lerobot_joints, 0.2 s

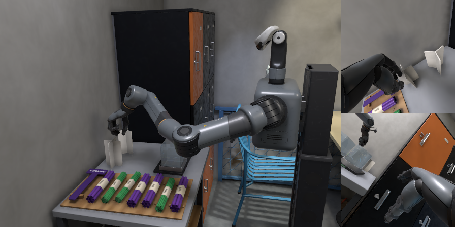R joints -20 102 -68 137 -89 -85 145, 292 -271 62, 78 1 -62, 62 0 78, 96, tips 17 -13 122, 29 106 123, 6 107 125, -18 107 121. L joints 62 44 -45 89 47 -78 54, 717 142 183, 1 -10 -100, -100 -7 0, 13, tips 17 -33 122, 25 -62 124, 6 -62 124, -13 -41 66. Torso joints 607. Base. Camera 74 1252 663, 32 -90 -30, -95 -32 -4
{"right_j1.pos": -19.7, "right_j2.pos": 101.5, "right_j3.pos": -67.5, "right_j4.pos": 136.8, "right_j5.pos": -89.0, "right_j6.pos": -85.2, "right_j7.pos": 145.4, "right_grip.pos": 100, "right_thumb_x.pos": 16.9, "right_thumb_y.pos": -12.7, "right_thumb_z.pos": 121.9, "right_index_x.pos": 29.1, "right_index_y.pos": 106.0, "right_index_z.pos": 123.5, "right_middle_x.pos": 5.6, "right_middle_y.pos": 107.0, "right_middle_z.pos": 124.6, "right_ring_x.pos": -18.0, "right_ring_y.pos": 106.8, "right_ring_z.pos": 121.1, "left_j1.pos": 61.7, "left_j2.pos": 44.3, "left_j3.pos": -45.3, "left_j4.pos": 88.7, "left_j5.pos": 47.0, "left_j6.pos": -77.9, "left_j7.pos": 54.4, "left_grip.pos": 14, "left_thumb_x.pos": 17.4, "left_thumb_y.pos": -32.6, "left_thumb_z.pos": 122.4, "left_index_x.pos": 24.9, "left_index_y.pos": -62.2, "left_index_z.pos": 123.9, "left_middle_x.pos": 5.6, "left_middle_y.pos": -62.2, "left_middle_z.pos": 124.0, "left_ring_x.pos": -13.1, "left_ring_y.pos": -40.6, "left_ring_z.pos": 66.0, "t1.pos": 606.6, "forward.pos": 0.0, "left.pos": 0.0, "turn_left.pos": 0.0}

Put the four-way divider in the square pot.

{"right_j1.pos": -19.7, "right_j2.pos": 101.8, "right_j3.pos": -67.5, "right_j4.pos": 137.0, "right_j5.pos": -89.0, "right_j6.pos": -85.2, "right_j7.pos": 145.5, "right_grip.pos": 100, "right_thumb_x.pos": 16.8, "right_thumb_y.pos": -12.7, "right_thumb_z.pos": 121.9, "right_index_x.pos": 29.1, "right_index_y.pos": 105.9, "right_index_z.pos": 123.5, "right_middle_x.pos": 5.6, "right_middle_y.pos": 107.0, "right_middle_z.pos": 124.6, "right_ring_x.pos": -18.0, "right_ring_y.pos": 106.8, "right_ring_z.pos": 121.1, "left_j1.pos": 66.5, "left_j2.pos": 41.6, "left_j3.pos": -49.3, "left_j4.pos": 79.6, "left_j5.pos": 47.0, "left_j6.pos": -75.7, "left_j7.pos": 51.2, "left_grip.pos": 19, "left_thumb_x.pos": 17.0, "left_thumb_y.pos": -29.1, "left_thumb_z.pos": 123.3, "left_index_x.pos": 25.0, "left_index_y.pos": -64.0, "left_index_z.pos": 124.4, "left_middle_x.pos": 5.6, "left_middle_y.pos": -63.7, "left_middle_z.pos": 124.7, "left_ring_x.pos": -13.2, "left_ring_y.pos": -40.6, "left_ring_z.pos": 67.2, "t1.pos": 605.7, "forward.pos": -0.1, "left.pos": 0.0, "turn_left.pos": 0.0}
